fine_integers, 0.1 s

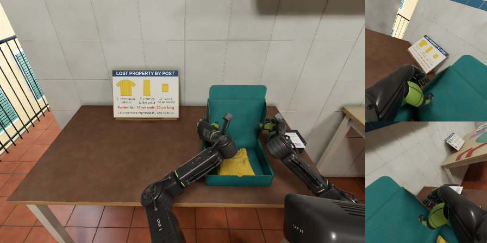R 660 -126 1031, 88 34 -34, 36 -93 -1, 30, tips 15 24 125, 21 70 126, 4 69 125, -12 69 122, -28 72 109. L 662 107 1032, 86 -37 -35, -39 -92 0, 29, tips 15 -25 124, 21 -70 125, 4 -69 125, -13 -69 122, -28 -71 109. Base. Camera -57 230 1572, 80 1 -60, 0 -100 -1
65986,-12639,103087,-23646,-4350,-16576,3000,1527,2448,12468,2118,7002,12561,386,6895,12520,-1222,6931,12191,-2788,7179,10948,66169,10723,103165,23553,-4780,16417,2941,1460,-2503,12436,2112,-6995,12529,407,-6893,12520,-1281,-6917,12166,-2792,-7120,10908,0,0,0

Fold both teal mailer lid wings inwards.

65605,-12822,103272,-23697,-4606,-16463,2953,1543,2434,12467,2119,6817,12556,390,6889,12517,-1219,6872,12187,-2783,7199,10949,65779,10878,103220,23471,-4929,16358,2872,1466,-2392,12437,2111,-6737,12484,409,-6997,12519,-1280,-7021,12164,-2789,-7230,10909,-6,-3,1
